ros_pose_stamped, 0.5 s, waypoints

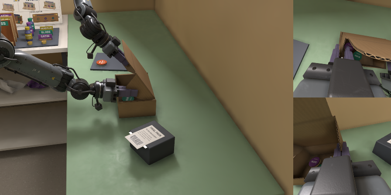R 458 -93 975, 99 -3 -16, -3 -100 2, 6. L 456 119 1008, 67 -4 -74, -8 -100 -1, 20. Camera 287 -1164 1637, 17 83 -54, 98 -20 1
right_pose: {position: {x: 0.4576, y: -0.0928, z: 0.9747}, orientation: {x: 0.760, y: -0.006, z: 0.650, w: 0.016}}
right_gripper: {position: 0.0063}
left_pose: {position: {x: 0.4558, y: 0.1193, z: 1.0081}, orientation: {x: 0.932, y: -0.040, z: 0.360, w: 0.007}}
left_gripper: {position: 0.0201}

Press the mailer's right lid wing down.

right_pose: {position: {x: 0.4576, y: -0.0927, z: 0.9738}, orientation: {x: 0.761, y: -0.006, z: 0.649, w: 0.016}}
right_gripper: {position: 0.0000}
left_pose: {position: {x: 0.4343, y: 0.1211, z: 1.0343}, orientation: {x: 0.931, y: -0.065, z: 0.359, w: 0.000}}
left_gripper: {position: 0.0480}
